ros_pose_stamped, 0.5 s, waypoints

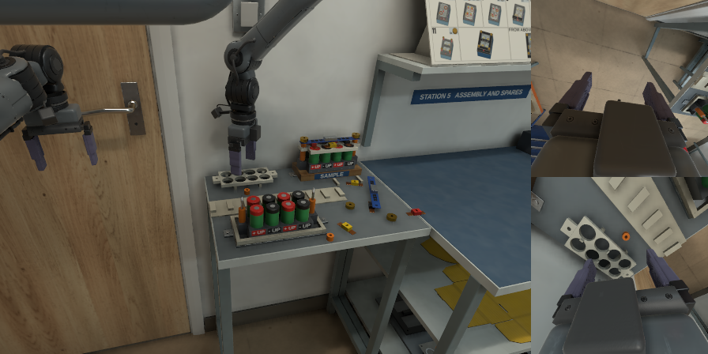R 468 -272 90, 0 0 -100, -79 61 0, 92. L 419 146 174, 0 0 -100, 0 -100 0, 94. Base. Camera -325 -77 507, 83 -27 -49, -30 -95 2
right_pose: {position: {x: 0.4680, y: -0.2718, z: 0.0898}, orientation: {x: 0.441, y: -0.898, z: -0.001, w: 0.001}}
right_gripper: {position: 0.0925}
left_pose: {position: {x: 0.4186, y: 0.1459, z: 0.1739}, orientation: {x: -1.000, y: 0.000, z: 0.000, w: 0.000}}
left_gripper: {position: 0.0940}
base: {forward: 0.0000, left: 0.0000, turn_left: 0.000}

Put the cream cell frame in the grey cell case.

right_pose: {position: {x: 0.5106, y: -0.2852, z: 0.0596}, orientation: {x: 0.683, y: -0.731, z: 0.001, w: -0.002}}
left_pose: {position: {x: 0.4185, y: 0.1460, z: 0.1737}, orientation: {x: -1.000, y: 0.000, z: 0.000, w: 0.000}}
base: {forward: -0.0002, left: -0.0002, turn_left: 0.000}
